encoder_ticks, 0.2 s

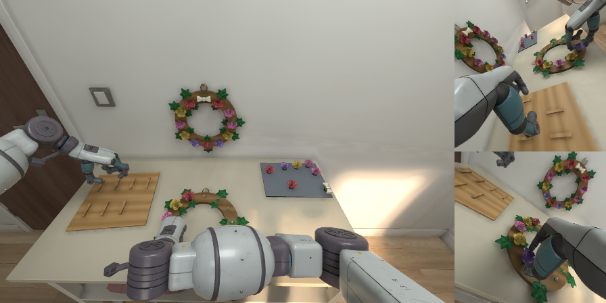R joints 69 12 -87 120 3 -110 89, 494 163 55, 14 -3 -99, 99 -4 14, 22, tips 21 28 153, 22 87 155, 9 54 91. L joints 68 65 -45 86 104 -72 -60, 694 439 143, 0 0 -100, -35 94 0, 31, tips 24 -23 135, 24 -93 136, 8 -55 93. Torso joints 491. Base. Head 0 38. Camera 195 0 670, 79 0 -62, 0 -100 0
2828,2189,1059,3411,2081,797,3056,22,21,28,153,22,87,155,9,54,91,2816,2782,1532,3032,3228,1229,1369,31,24,-23,135,24,-93,136,8,-55,93,491,0,0,2048,2048,2481

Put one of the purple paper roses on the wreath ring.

2827,2190,1059,3411,2079,798,3056,21,21,29,153,22,85,154,9,54,91,2817,2782,1532,3032,3228,1228,1369,30,24,-23,135,24,-93,136,8,-55,93,491,0,0,2048,2048,2481
